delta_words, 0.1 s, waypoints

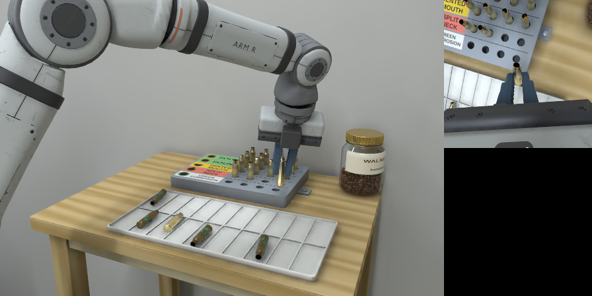R 115 268 753, -7 94 33, 99 10 -7, 12. Camera 355, 0 29 96, 100 0 0

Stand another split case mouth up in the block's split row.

R left 16 down 9 away 46 tipaway 18 ccw 5 tipright 2 close 3
